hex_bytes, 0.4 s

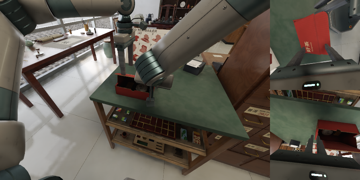R 98 312 397, 22 72 65, -95 -1 32, 14. L -40 261 485, 1 100 -1, -33 0 -94, 90. Base. Head 13 41. Camera 432, 0 65 76, 100 0 0

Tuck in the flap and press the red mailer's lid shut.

7167158636FCB2A34CD4480D7F98018008008004BA800800800800800
